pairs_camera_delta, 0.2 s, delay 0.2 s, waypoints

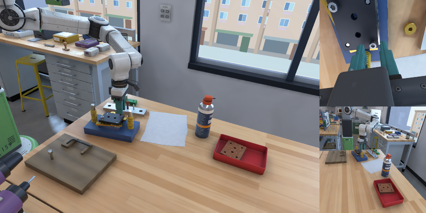R -178 13 1046, -5 86 51, 17 -50 85, 26. Base. Camera 667, 4 -86 -51

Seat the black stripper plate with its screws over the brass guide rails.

position x=-1 y=+12 z=+7 rotation rx=-0.8 ry=+16.9 rz=+9.6
